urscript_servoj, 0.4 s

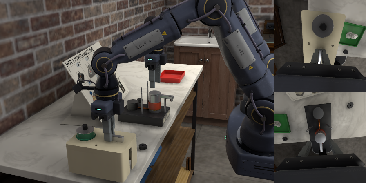R joints -36 38 -8 82 -13 71 36, 470 -5 167, 0 0 -100, -1 -100 0, 63. L joints -9 31 -39 82 1 65 -25, 491 394 127, 0 0 -100, 0 -100 0, 12. Torso joints 511. Base. Camera 132 1123 555, 32 -88 -34, -94 -34 -3
servoj([-0.6355, 0.6649, -0.1348, 1.4350, -0.2328, 1.2349, 0.6257]) # right
rq_move(108) # right
servoj([-0.1640, 0.5406, -0.6878, 1.4244, 0.0141, 1.1303, -0.4312]) # left
rq_move(228) # left
set_torso([0.511])
set_base([0.000, 0.000, 0.0000])

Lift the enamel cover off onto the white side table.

servoj([-0.1452, 0.5630, -0.6775, 1.4508, 0.0247, 1.0820, -0.4379]) # left
rq_move(189) # left
set_base([0.000, 0.000, 0.0005])
